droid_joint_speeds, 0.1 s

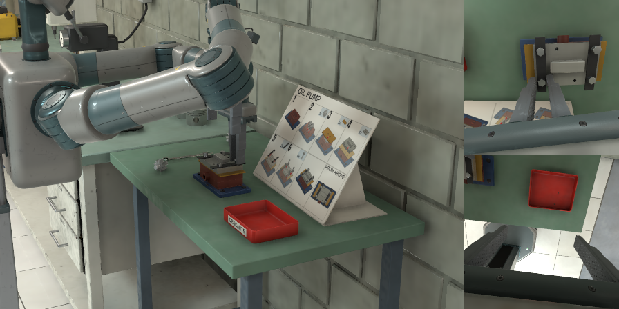R joints 123 57 -91 125 -60 101 -109, 428 -282 280, 0 0 -100, 0 -100 0, 128. L joints 91 12 -86 93 91 -94 -91, 580 -35 92, 0 0 -100, -14 99 0, 21. Torso joints 651. Camera -258 -1834 756, 40 86 -31, 91 -42 0

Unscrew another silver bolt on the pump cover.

[0.00, 0.00, 0.00, -0.01, 0.01, 0.01, 0.00, 0.00, -0.02, -0.02, 0.03, -0.03, 0.00, -0.06, -2.06, 0.84, -0.004]
